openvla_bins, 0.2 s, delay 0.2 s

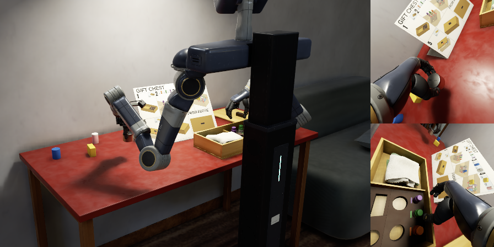R 266 -39 1960, -5 95 32, -98 1 -18, 59, tips 15 10 124, 23 84 126, 6 84 125, -10 41 62, -22 40 57. L -251 42 1683, -1 93 38, -9 38 -92, 39, tips 15 -18 124, 24 -72 125, 6 -72 125, -10 -42 56, -22 -42 51. Base. Camera 1452, 0 -95 -31

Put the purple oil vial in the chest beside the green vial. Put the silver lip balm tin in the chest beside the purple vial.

140 123 145 127 147 135 160 128 128 128 128 128 128 128 128 128 128 128 129 128 128 128 162 123 141 129 139 132 65 128 128 128 128 128 128 128 128 128 128 128 128 128 128 128 128 128 128
